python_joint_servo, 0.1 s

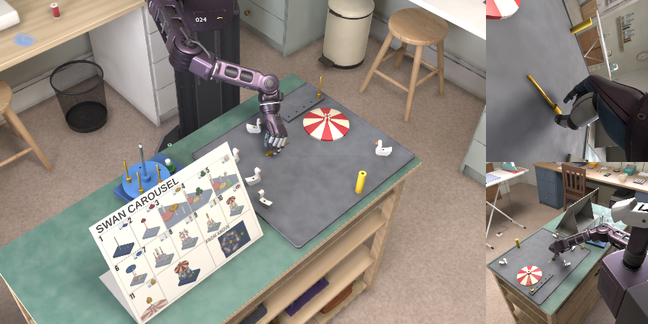R joints 83 -6 -108 71 -137 68 -123, 565 128 833, 20 -36 -91, 87 49 0, 15, tips 13 20 104, 13 59 106, 5 37 62, -8 34 56, -18 33 50. Torso joints 620. Base. Camera 1839 -175 2197, -67 11 -74, 16 99 0
arm.servo_j([1.449, -0.103, -1.889, 1.240, -2.399, 1.182, -2.138])
arm.gripper.move(0.015)
arm.move_thumb(0.013, 0.020, 0.104)
arm.move_index(0.013, 0.059, 0.106)
arm.move_middle(0.005, 0.037, 0.062)
arm.move_ring(-0.008, 0.034, 0.056)
arm.move_little(-0.018, 0.033, 0.050)
torso.move(0.620)
base.move(0.000, 0.000, 0.000)

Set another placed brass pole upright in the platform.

arm.servo_j([1.387, -0.182, -1.874, 1.170, -2.528, 1.328, -2.215])
arm.move_thumb(0.013, 0.021, 0.104)
arm.move_index(0.013, 0.058, 0.106)
torso.move(0.621)
